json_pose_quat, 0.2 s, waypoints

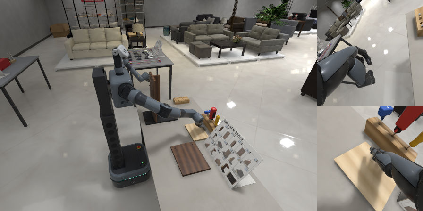R 635 -302 757, -32 13 -94, 92 29 -27, 29, tips 58 103 74, 33 143 96, 6 154 100, -22 144 98. L 444 460 860, -1 0 -100, -83 -56 1, 7, tips 17 -30 107, 25 -63 109, 6 -44 75, -13 -40 67. Base. Camera -8 -1283 1799, 24 80 -56, 96 -30 -1
{"right": {"position": [0.635, -0.302, 0.757], "rotation": [0.169, -0.594, -0.785, 0.044], "gripper": 0.029, "thumb": [0.058, 0.103, 0.074], "index": [0.033, 0.143, 0.096], "middle": [0.006, 0.154, 0.100], "ring": [-0.022, 0.144, 0.098]}, "left": {"position": [0.444, 0.460, 0.860], "rotation": [0.005, 0.884, -0.468, -0.003], "gripper": 0.007, "thumb": [0.017, -0.030, 0.107], "index": [0.025, -0.063, 0.109], "middle": [0.006, -0.044, 0.075], "ring": [-0.013, -0.040, 0.067]}, "base": [0.000, 0.000, 0.000]}

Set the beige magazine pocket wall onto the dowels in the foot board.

{"right": {"position": [0.606, -0.299, 0.756], "rotation": [0.173, -0.593, -0.785, 0.046], "gripper": 0.028, "index": [0.033, 0.142, 0.097], "middle": [0.006, 0.153, 0.102], "ring": [-0.022, 0.144, 0.096]}, "left": {"position": [0.444, 0.459, 0.861], "gripper": 0.008, "index": [0.026, -0.064, 0.109]}, "base": [0.000, 0.000, -0.001]}
